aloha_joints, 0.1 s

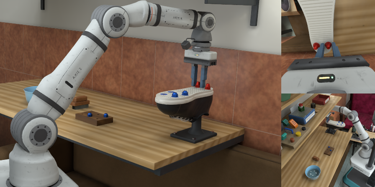R joints -1 32 64 0 85 -17, 675 7 189, -1 0 -100, -30 95 0, 26. Torso joints 321. Base. Camera -330 -1206 478, 52 83 -21, 85 -52 4
[-0.010, 0.558, 1.108, 0.002, 1.480, -0.300, 0.24, 0.321, 0.000, 0.000, 0.000]

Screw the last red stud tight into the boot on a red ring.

[-0.008, 0.556, 1.114, 0.006, 1.473, -0.799, 0.24, 0.321, 0.000, 0.000, -0.001]
